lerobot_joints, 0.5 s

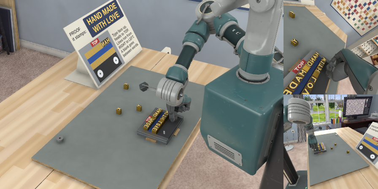R joints 100 22 -123 128 -105 101 -4, 376 -103 50, 2 -3 -100, 36 -93 3, 9, tips 14 29 124, 15 64 125, 7 43 71, -10 40 63, -21 39 57. Torso joints 750. Camera -283 707 885, 59 -57 -58, -70 -72 0
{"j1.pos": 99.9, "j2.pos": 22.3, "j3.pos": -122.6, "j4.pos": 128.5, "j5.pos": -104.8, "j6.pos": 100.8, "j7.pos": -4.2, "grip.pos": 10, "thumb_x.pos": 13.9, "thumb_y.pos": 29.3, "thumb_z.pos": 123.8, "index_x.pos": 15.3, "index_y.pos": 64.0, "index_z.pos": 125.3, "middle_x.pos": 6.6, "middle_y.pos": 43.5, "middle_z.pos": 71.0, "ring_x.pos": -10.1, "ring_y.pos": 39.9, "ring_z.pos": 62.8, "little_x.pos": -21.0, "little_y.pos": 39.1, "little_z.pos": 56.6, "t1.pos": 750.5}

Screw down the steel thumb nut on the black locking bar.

{"j1.pos": 99.5, "j2.pos": 21.6, "j3.pos": -120.2, "j4.pos": 117.4, "j5.pos": -85.4, "j6.pos": 100.0, "j7.pos": 13.3, "grip.pos": 11, "thumb_x.pos": 14.2, "thumb_y.pos": 28.1, "thumb_z.pos": 123.8, "index_x.pos": 15.7, "index_y.pos": 65.3, "index_z.pos": 125.3, "middle_x.pos": 6.6, "middle_y.pos": 43.6, "middle_z.pos": 70.5, "ring_x.pos": -10.1, "ring_y.pos": 39.9, "ring_z.pos": 62.3, "little_x.pos": -20.4, "little_y.pos": 39.6, "little_z.pos": 55.5, "t1.pos": 749.4}
